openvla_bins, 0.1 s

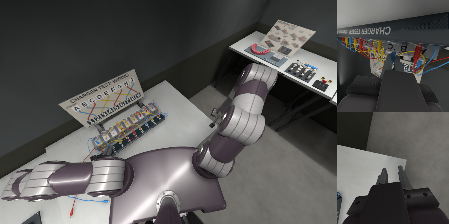R 351 30 834, 22 12 97, 88 40 -25, 32. L -412 254 807, -2 -59 81, -100 2 -1, 11. Base. Camera 907, 0 -53 -85

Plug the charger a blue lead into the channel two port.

128 128 128 128 128 128 87 128 128 128 128 128 128 0 128 128 128
